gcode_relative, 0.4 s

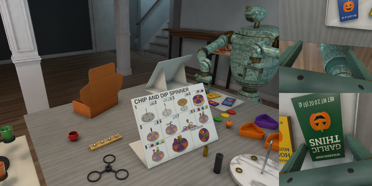R 555 -33 24, 0 1 -100, 28 -96 -1, 84. L 402 244 174, -2 -1 -100, 1 -100 1, 95. Base. Camera 1664 1036 617, -42 -82 -39, -89 45 -1

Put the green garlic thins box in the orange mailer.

T1 G91 G1 X21.2 Y6.9 Z-5.8
